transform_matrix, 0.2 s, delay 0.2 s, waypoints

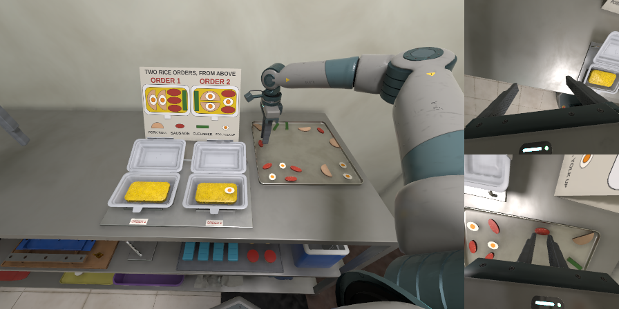R 666 -357 857, 0 0 -100, 96 -29 0, 29. L 645 427 1053, 0 0 -100, 0 -100 0, 128. Base. Head -19 44. Camera 134 -27 1347, 68 -23 -69, -32 -95 0
right matrix: 0.291 0.957 0.000 0.666 0.957 -0.291 0.001 -0.357 0.001 0.000 -1.000 0.857; gripper: 0.029
left matrix: 1.000 0.001 -0.002 0.645 0.001 -1.000 0.000 0.427 -0.002 0.000 -1.000 1.053; gripper: 0.128
base: 0.000 0.000 0.000
head: -0.330 0.762

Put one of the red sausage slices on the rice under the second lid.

right matrix: 0.297 0.955 0.001 0.670 0.955 -0.297 -0.002 -0.345 -0.002 0.001 -1.000 0.838; gripper: 0.051
left matrix: 1.000 0.001 -0.001 0.646 0.001 -1.000 0.000 0.428 -0.001 0.000 -1.000 1.053
base: 0.000 0.000 0.001
head: -0.319 0.761
